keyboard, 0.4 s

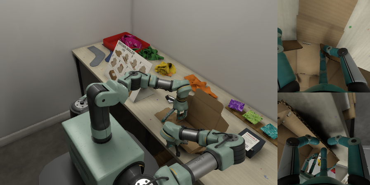R 241 951 744, 31 84 44, -90 11 42, 25, tips 0 -21 133, 17 10 133, -18 10 133. L 274 939 918, 4 100 3, 10 -4 99, 65, tips 0 7 146, 93 -54 131, -5 -6 145. Base. Camera 984, 2 63 77, 100 -3 0

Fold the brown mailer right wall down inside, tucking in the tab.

R> d1 f2 e1 x13 thumb 0 5 0 index -7 -3 0 middle 5 -4 0 L> x15
